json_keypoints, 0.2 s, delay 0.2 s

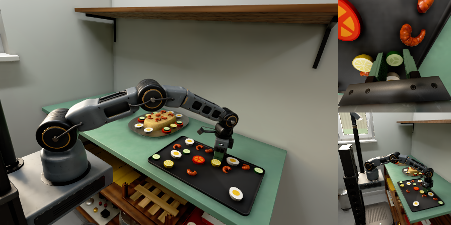R 532 -394 18, 0 0 -100, 95 31 0, 36. Base. Camera -196 -584 495, 78 51 -38, 57 -82 8
{"arm": {"points": [532.2, -393.9, 138.2, 505.3, -402.1, 18.3, 558.2, -385.1, 18.1]}, "base": [0.0, 0.0, 0.000]}

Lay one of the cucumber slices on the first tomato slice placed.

{"arm": {"points": [532.4, -393.6, 146.8, 507.0, -401.3, 26.9, 557.1, -385.2, 26.8]}}
